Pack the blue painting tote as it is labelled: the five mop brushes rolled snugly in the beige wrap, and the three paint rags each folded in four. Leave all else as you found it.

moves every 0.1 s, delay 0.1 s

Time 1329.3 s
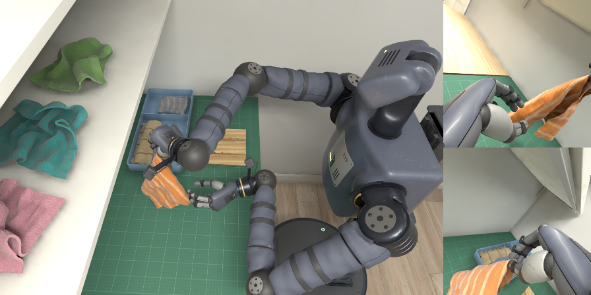C552 R452675391476593529447462576000t517542623i523556625m507554625r490543556l478542551e516641428 L475712381413524544545500589022t515472625i523435626m506434626r490460566l479460559e523710305

hold
hold
hold
hold
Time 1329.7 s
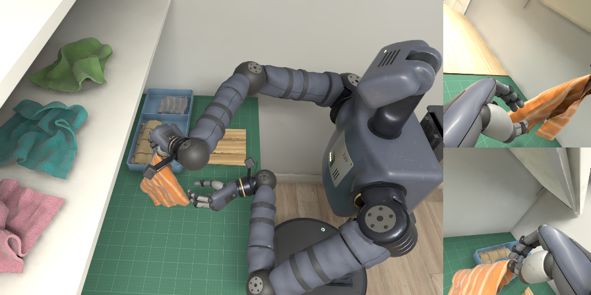C552 R452675391476593529447462576000t517542623i523556625m507554625r490543556l478542551e516641428 L475712381413524544545500589022t515472625i523435626m506434626r490460566l479460559e523710305

hold
hold
hold
hold
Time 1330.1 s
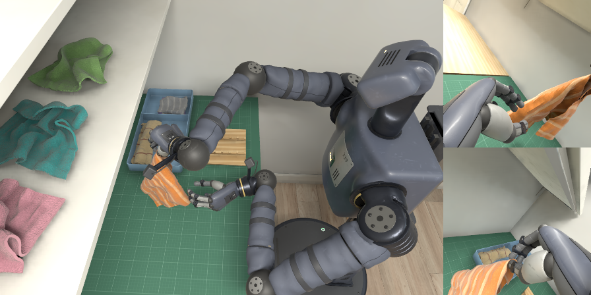C552 R452675391476593529447462576000t517542623i523556625m507554625r490543556l478542551e516641428 L475712381413524544545500589022t515472625i523435626m506434626r490460566l479460559e523710305

hold
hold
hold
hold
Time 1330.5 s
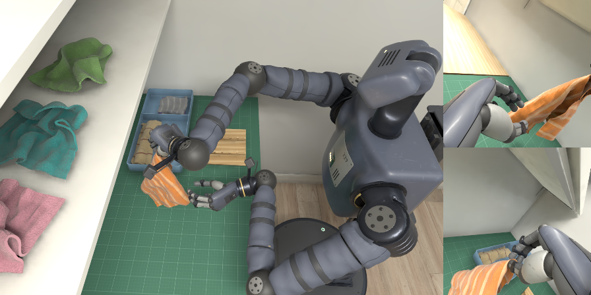C552 R452675391476593529447462576000t517542623i523556625m507554625r490543556l478542551e516641428 L475712381413524544545500589022t515472625i523435626m506434626r490460566l479460559e523710305

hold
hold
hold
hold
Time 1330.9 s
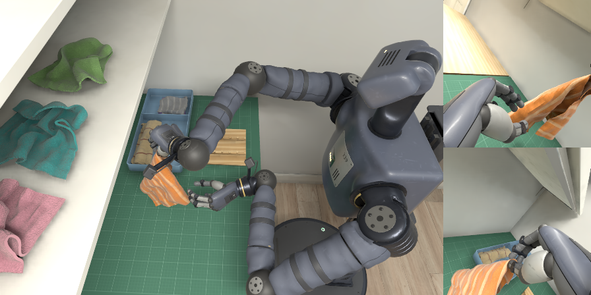C552 R452675391476593529447462576000t517542623i523556625m507554625r490543556l478542551e516641428 L475712381413524544545500589022t515472625i523435626m506434626r490460566l479460559e523710305

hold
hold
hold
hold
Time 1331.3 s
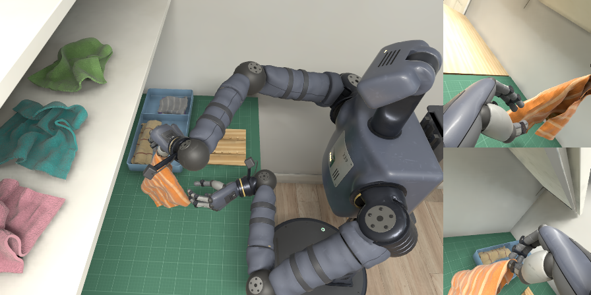C552 R452675391476593529447462576000t517542623i523556625m507554625r490543556l478542551e516641428 L475712381413524544545500589022t515472625i523435626m506434626r490460566l479460559e523710305

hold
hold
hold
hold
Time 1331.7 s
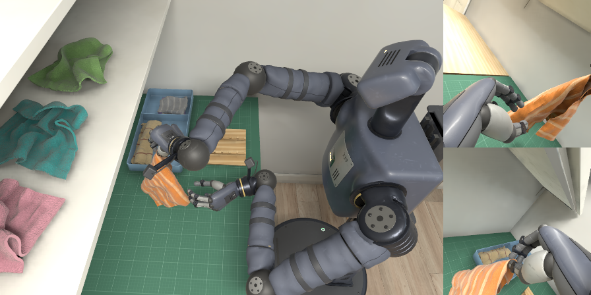C552 R452675391476593529447462576000t517542623i523556625m507554625r490543556l478542551e516641428 L475712381413524544545500589022t515472625i523435626m506434626r490460566l479460559e523710305

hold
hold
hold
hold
L499501506500498500500t500501500i500499500
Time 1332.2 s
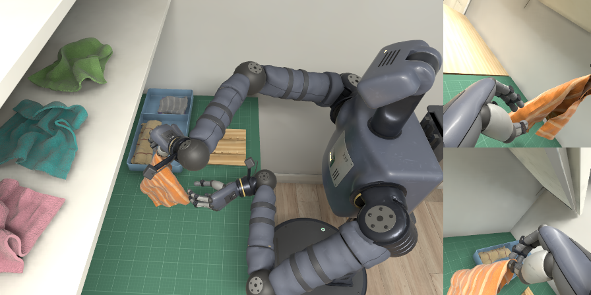C552 R452675391476593529447462576000t517542623i523556625m507554625r490543556l478542551e516641428 L475712381413524544545500589022t515472625i523435626m506434626r490460566l479460559e523710305

L499501511499497499500e501508518
L499502513499496499500e503511521
L499502513500496499500t500501500i500499500m500499500e504511521
L498502513500496499500e504509521
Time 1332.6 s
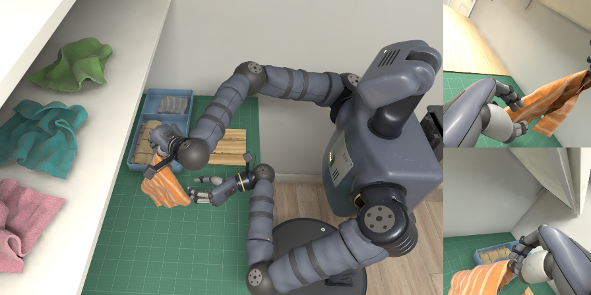C552 R452675391476593529447462576000t517542623i523556625m507554625r490543556l478542551e516641428 L475713385412525539541500591023t515472625i523434626m506434626r490460566l479460559e524713311

L498501512500496499500t500501500i500499500e504508521
L499502512499496499500e504508521
L499502512499496499500e504507520
L499501508
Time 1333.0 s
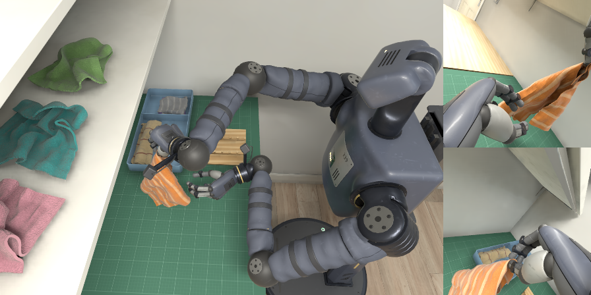C552 R452675391476593529447462576000t517542623i523556625m507554625r490543556l478542551e516641428 L474714390410527534535500594025t515473625i523433626m506433626r490460566l479460559e526717320

hold
hold
hold
hold
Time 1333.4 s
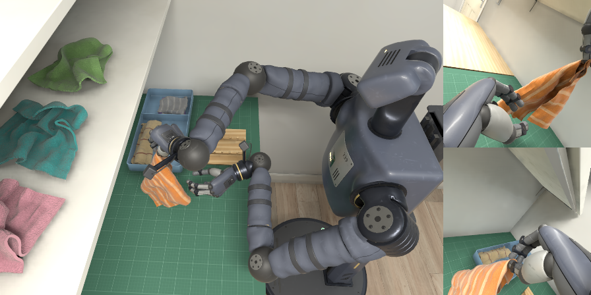C552 R452675391476593529447462576000t517542623i523556625m507554625r490543556l478542551e516641428 L474714391410528533534500594025t515473625i523433626m506433626r490460566l479460559e526718323

hold
hold
hold
hold
hold
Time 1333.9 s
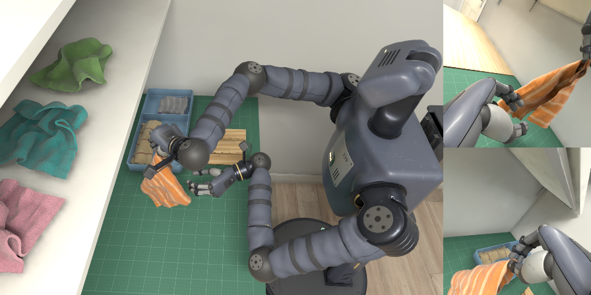C552 R452675391476593529447462576000t517542623i523556625m507554625r490543556l478542551e516641428 L474714391410528533534500594025t515473625i523433626m506433626r490460566l479460559e526718323

hold
hold
hold
L495501501
L490502502500501500500e504504501
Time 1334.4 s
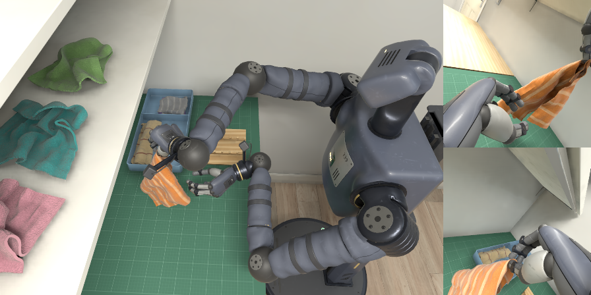C552 R452675391476593529447462576000t517542623i523556625m507554625r490543556l478542551e516641428 L473714391410528533534500594025t515473625i523433626m506433626r490460566l479460559e526718323

L487503502e505506500
L487503502501501501500e505506500
L488503502501502501500e504505500
L488503502e504504500
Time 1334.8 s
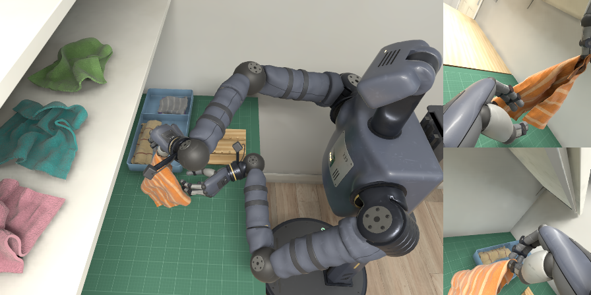C552 R452675391476593529447462576000t517542623i523556625m507554625r490543556l478542551e516641428 L468715393410527534536500593025t515473625i523433626m506433626r490460566l479460559e528719324

L488502501500501500500e503504501
L488502502500502500500e503504501
L488503502500502501500e504504501
L489503502500502501500e504503501
